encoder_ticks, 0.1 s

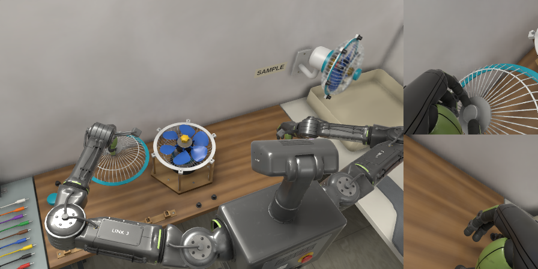R joints 104 80 -124 121 46 -53 70, 437 -366 73, -1 1 -100, 98 -19 -1, 44, tips 15 17 124, 24 76 126, 6 76 125, -10 40 66, -21 39 60. L joints 108 63 -106 98 82 -55 27, 551 309 208, 1 0 -100, -98 21 -1, 11, tips 18 -29 107, 18 -63 108, 6 -45 63, -10 -42 56, -22 -42 51. Torso joints 401. Base. Camera -281 403 1222, 58 -31 -76, -41 -91 6
3233,2963,635,3423,2566,1449,2844,44,15,17,124,24,76,126,6,76,125,-10,40,66,-21,39,60,3281,2764,838,3162,2985,1427,2350,11,18,-29,107,18,-63,108,6,-45,63,-10,-42,56,-22,-42,51,401,0,0,2048

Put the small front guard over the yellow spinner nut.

3214,3050,623,3344,2640,1587,2610,44,15,17,125,24,76,126,6,76,125,-10,40,66,-22,39,59,3322,2706,858,3196,2982,1366,2439,0,18,-37,102,20,-52,103,6,-45,63,-11,-43,56,-21,-41,52,401,0,0,2048
